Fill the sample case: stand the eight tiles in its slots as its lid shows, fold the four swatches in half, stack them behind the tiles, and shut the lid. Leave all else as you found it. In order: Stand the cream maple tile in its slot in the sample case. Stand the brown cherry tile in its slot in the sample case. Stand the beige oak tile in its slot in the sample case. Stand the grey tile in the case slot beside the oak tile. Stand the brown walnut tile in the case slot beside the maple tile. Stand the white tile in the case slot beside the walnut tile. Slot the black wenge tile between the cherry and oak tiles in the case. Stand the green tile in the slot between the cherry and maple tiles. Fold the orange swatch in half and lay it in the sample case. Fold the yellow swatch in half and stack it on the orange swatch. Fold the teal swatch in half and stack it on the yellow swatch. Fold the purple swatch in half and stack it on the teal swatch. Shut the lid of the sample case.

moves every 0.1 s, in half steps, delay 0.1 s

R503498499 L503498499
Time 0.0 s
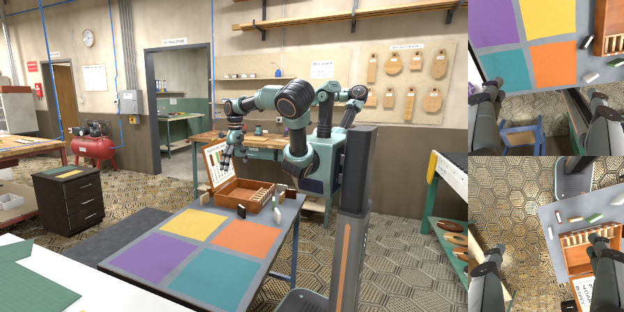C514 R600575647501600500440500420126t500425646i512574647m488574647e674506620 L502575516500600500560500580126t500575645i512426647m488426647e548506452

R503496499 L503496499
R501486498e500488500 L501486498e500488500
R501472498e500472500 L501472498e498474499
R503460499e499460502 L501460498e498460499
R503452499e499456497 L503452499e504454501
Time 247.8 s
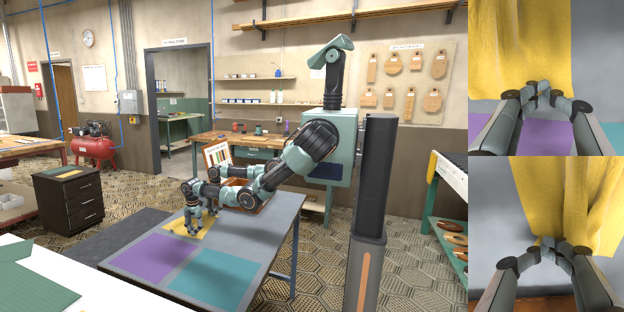C514 R473660571495600495409497542000t500495644i512504646m488504646e553590552 L454661523501600508591502458000t500503645i512497646m488498647e519593474

Lt500502501i500499500m500498500
Rt500501500i500498499m500499500 Lt500503500i500498500
Rt500501500 Lt500502500m500498500
Lt500500499i500501500m500500499
Lt500498499i500502499m500502499
Lt500497499i500503499
R504500499 L504494499
R504502501 L506488502
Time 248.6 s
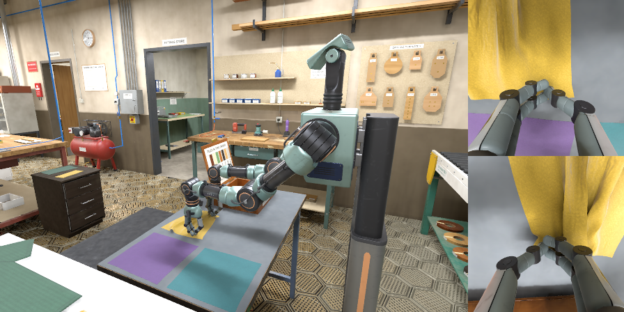C514 R473660571495600495409497542000t500495644i512504646m488504646e553590552 L454661523501600508591502458000t500505645i512496646m488496646e520593474

R504506501 L505482504
R504506499t500504498i500496498m500496498 L506478502
R509506497t500512494i500489495m500490496 L504480499t500501500i500499500m500499500
R514506494t500520488i500483491m500485492 L505484497t500511501i500490501m500489501
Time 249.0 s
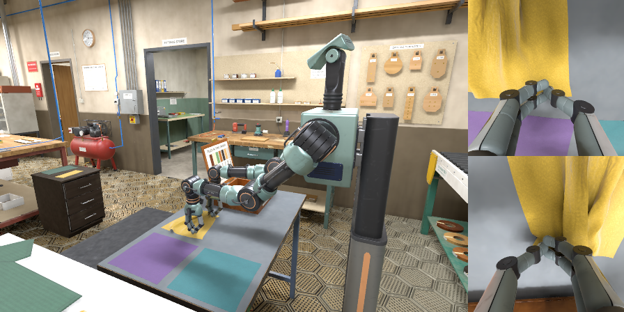C514 R473661571494600495409497542000t500495644i512503646m488503645e553590553 L455657524501600508591502458000t500504645i512496646m488496646e521594475

R521506492499500497500 L505486497t500521501i500479501m500479501
R524506491t500517490 L508488496t500523500i500477500m500477500
R526504490 L508492496
R526504490 L507494498
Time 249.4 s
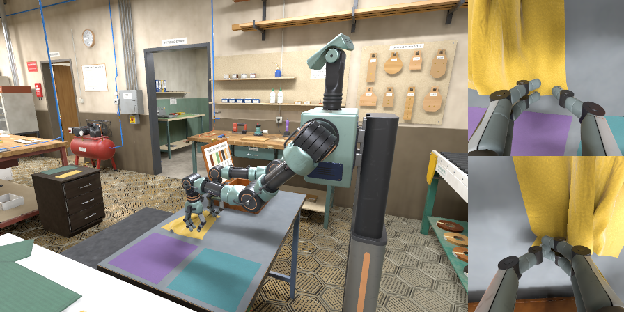C514 R476661570494600495409497542000t500499643i512501645m488502645e556594551 L456655523501600508591502458031t500525646i512477647m488477647e522595475

R526504491 L505496497t500503500m500496500
R526504491 L505496497
R524504491
R520504490 L505498497
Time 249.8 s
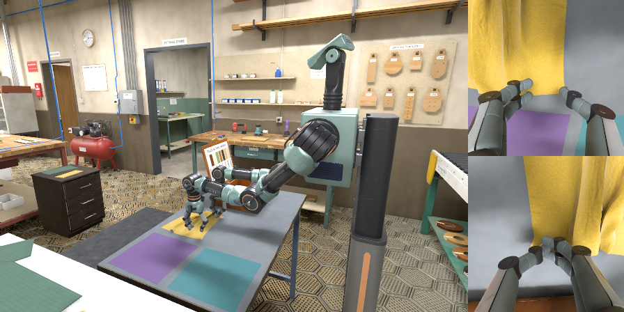C514 R480661569494600495409497542000t500499643i512501645m488502645e560597548 L456655523501600508591502458041t500530645i512471647m488471647e523595475

R513502492
R508494494
R505486497
R503480499
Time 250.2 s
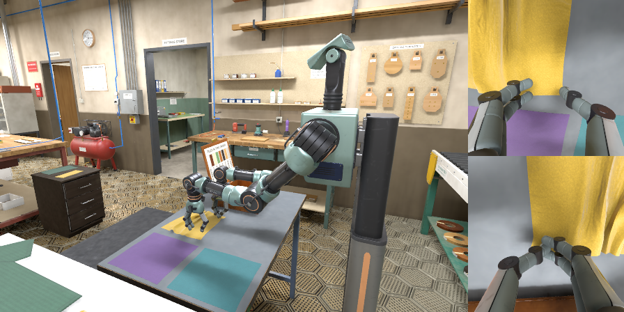C514 R482661568495600494409498542000t500499643i512501645m488502645e561598547 L457655523501600508591502458041t500530645i512471647m488471647e523595475

R500476500t500512493i500489494m500490495
R496478501t500496499i500504499m500504500
R492478504t500478502i500521501m500518501
R492482504t500477503i500527502m500526502
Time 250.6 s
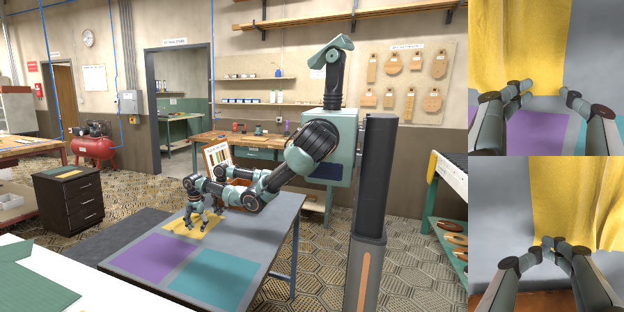C514 R481657568495600494409498542000t500496642i512503645m488504645e560597547 L457655523501600508591502458041t500530645i512471647m488471647e523595475

R492486504t500476503i500523502m500523502
R495490503t500487501
R497494501
R498496499
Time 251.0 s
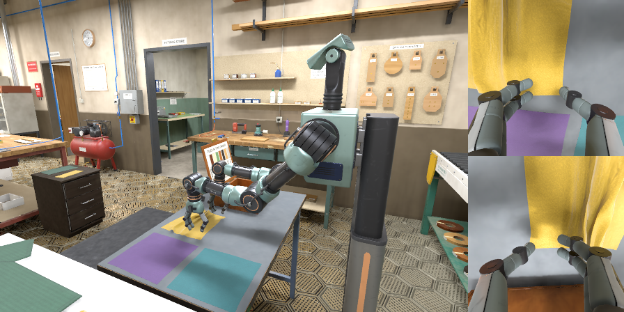C514 R479655569495600494409498542039t500471645i512528647m488528647e558596548 L457655523501600508591502458041t500530645i512471647m488471647e523595475

R497498497
R499498497
hold
hold
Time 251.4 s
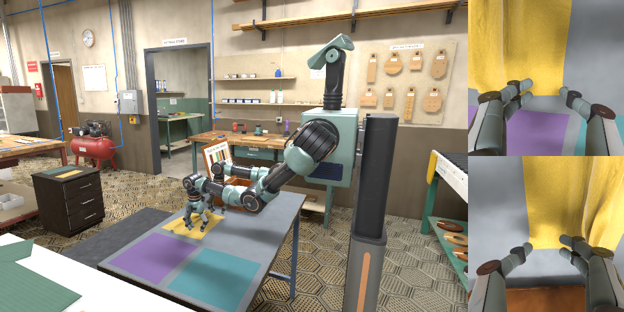C514 R478655569495600494409498542042t500470645i512529647m488529647e558595548 L457655523501600508591502458041t500530645i512471647m488471647e523595475

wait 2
R499506502 L500506500
R497516501 L498516499499500502500
R497522501 L498522499
R500520500 L500520500
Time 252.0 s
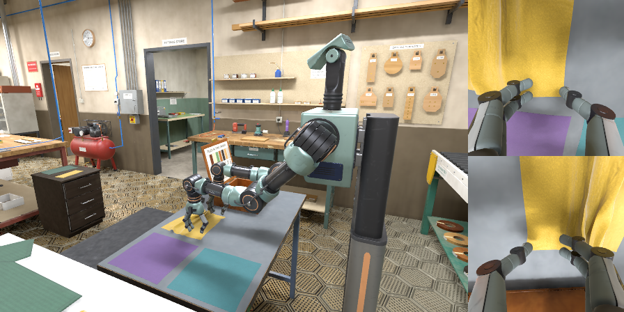C514 R478658569495600494409498542042t500470645i512529647m488529647e557595549 L456658523501600507591502458041t500530645i512471647m488471647e522595475

R503518499 L503516499
R503514499 L503514499
R503512499 L503514497
R503510499 L503510499
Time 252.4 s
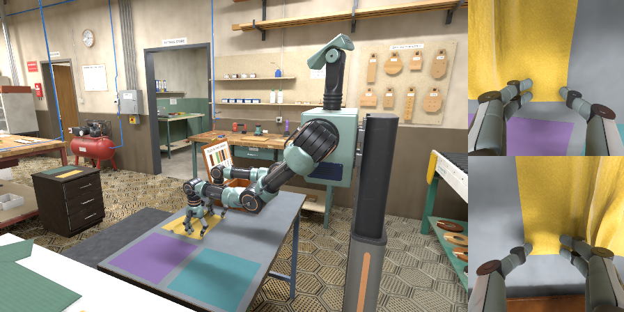C514 R478661570495600494409498542042t500470645i512529647m488529646e557594550 L456661523501600507591503458042t500530645i512471647m488471647e522595474

R503510499 L503512499
R503514499 L503516499
R503518499 L503518499
R503520499 L503520499t500501501
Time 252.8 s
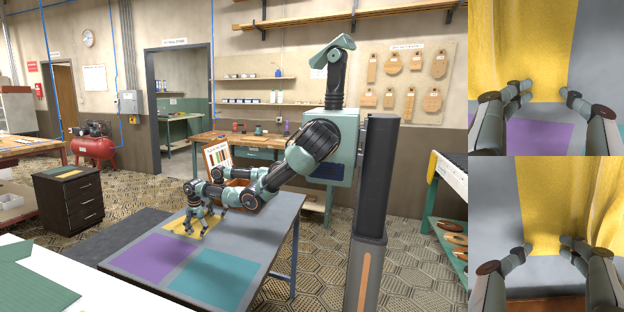C514 R478661569495600495409497542042t500470645i512529647m488529646e556594550 L456661523500600507591503458041t500530645i512471647m488471646e521594475

hold
Rt500500501
R503520499500500500500
Rm500501501 L503522499
Lt500501502
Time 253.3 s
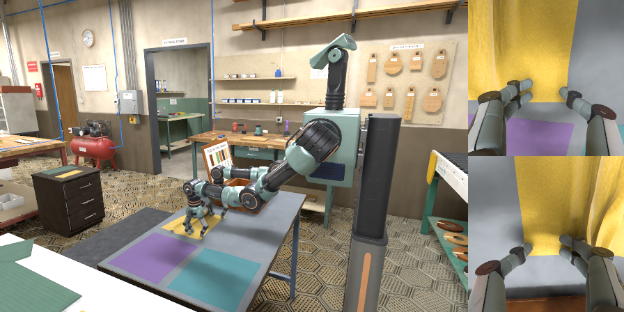C514 R478661569495600495409498542042t500470645i512529647m488529646e555593551 L456661523501600507591502458041t500530645i512471647m488471646e520594475

Rt500500502
Rt500503501i500495500m500497501 Lt500498501i500504500m500504500
Rt500511501i500488500m500489501 L503522499t500489500i500512500m500512500
Rt500512500i500488500m500488500
Rt500513500i500488500m500490500 L503522499t500488500i500512500m500501500
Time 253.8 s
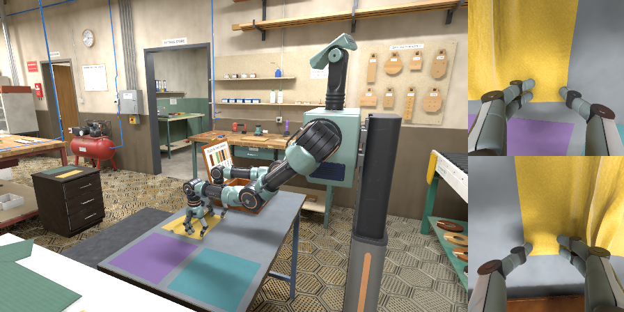C514 R478661569495600495409498542036t500471647i512520647m488527648e555593551 L456661523501600507591502458035t500529646i512480647m488474647e520593475

Rt500515499i500494500m500499499 Lt500487499i500505500m500498499
Rt500507498i500499499m500496498 Lt500486499i500505500
Rt500517494i500491496m500486496 Lt500487496i500507497m500513497
Rt500527488i500482492m500477492 Lt500477490i500516493m500523494
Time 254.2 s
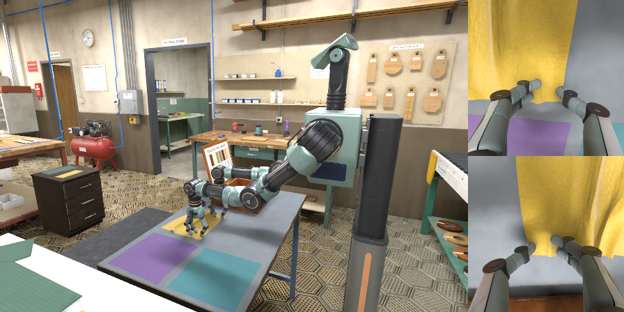C514 R479661569496600494409499542025t500476646i512514646m488521646e556593551 L458661523502600507591501458026t500523646i512487646m488475646e520594475

Rt500534483i500477489m500474490 Lt500468483i500522489m500529490
Rt500528486i500483492 Lt500473486m500522492
Rt500514493i500488495m500489496 Lt500486494i500512495m500517495
Rt500510496i500491497m500493499 L513508492t500491497i500512495
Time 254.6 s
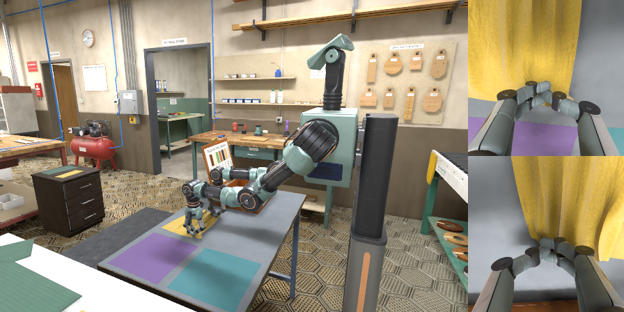C514 R477663570495600495409498542000t500499636i512498640m488502639e556594550 L455662524500600508591503458000t500501636i512499641m488493641e520594475

R509502497t500508498m500494500 Lt500491496m500513496
Rt500507498i500493498m500494500 L508508494t500492496i500512495m500512496
R504504499t500504499i500495499m500495500 Lt500495499i500509497m500509498
R504504499t500500501i500498500m500498501 L508506494t500498501i500506499m500506499
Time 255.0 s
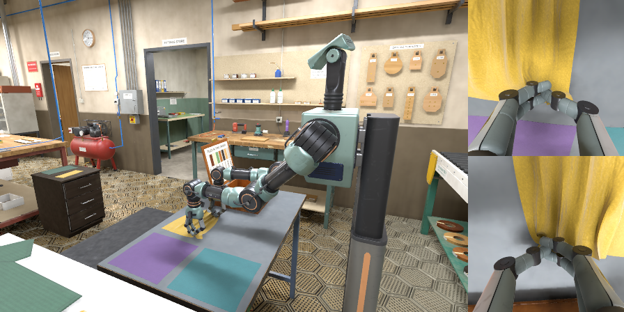C514 R477662570494600495409497542000t500499639i512499642m488503641e556594550 L455662524500600508591504458000t500501638i512500642m488494642e521594475

R505502497t500498502i500500501m500501502 Lt500501502i500503500m500503500
Rt500496503i500502501m500503503 L508506496t500503502i500502500m500502500
R504502499t500495504i500503502m500504503 L508506496t500504502i500501500m500501501
Rt500494504i500503502m500504503 Lt500505503i500499501m500499502
